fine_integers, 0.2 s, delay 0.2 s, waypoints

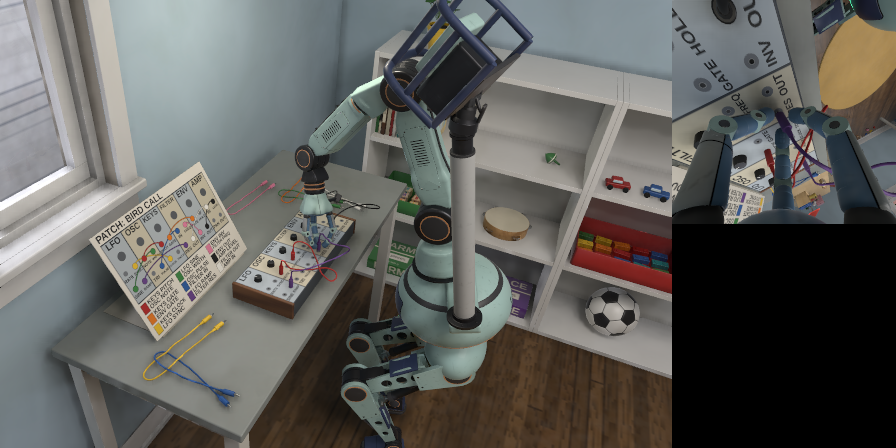R 289 -1 823, -17 33 -93, -35 86 37, 20, tips 0 -21 147, 15 6 147, -14 6 147. Base. Camera 155 1247 1787, 6 -81 -58, -99 -12 7
28868,-76,82301,5874,-29269,-5598,1953,0,-2147,14724,1507,599,14724,-1447,589,14664,0,0,0

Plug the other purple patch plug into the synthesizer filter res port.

28849,129,82619,6253,-30416,-1852,2580,0,-2047,14624,1806,999,14724,-1927,929,14621,2,-3,-1
